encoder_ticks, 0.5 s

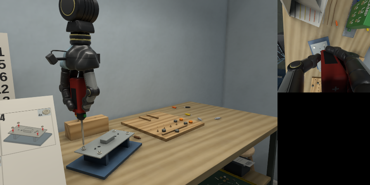R joints -12 54 -8 104 14 20 12, 719 68 216, 6 -2 -100, 96 -29 6, 36, tips 0 -19 174, 30 14 176, 0 40 179, -30 12 175. Torso joints 800. Camera 296 537 349, 43 -89 -17, -90 -43 -2
1908,2663,1962,3226,2204,2274,2185,36,0,-19,174,30,14,176,0,40,179,-30,12,175,800

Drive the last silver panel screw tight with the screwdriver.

1909,2667,1963,3225,2204,2270,2185,20,0,-3,167,30,11,175,0,19,175,-30,8,174,800
